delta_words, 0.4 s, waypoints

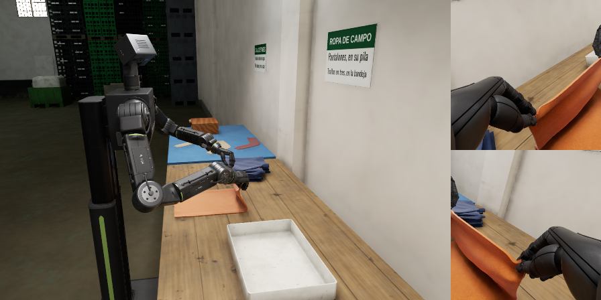R 57 537 1301, 8 85 52, 84 -34 43, 0, tips 13 37 105, 18 45 106, 2 43 107, -10 39 102, -23 39 92. L 16 538 1560, 23 86 -46, -93 33 16, 0, tips 13 -31 105, 19 -43 106, 6 -42 106, -11 -38 103, -24 -39 92. Base. Camera 1470, 0 28 96, 100 1 0

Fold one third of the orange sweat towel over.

R left 34 down 25 near 6 tipnear 2 ccw 3 tipright 6t504533481i499479491m503488493r500500500l500500500 L left 34 down 25 near 5 tipaway 3 cw 3 tipright 5t505465481i496520490m498511494r500499500l500500500 B500500500
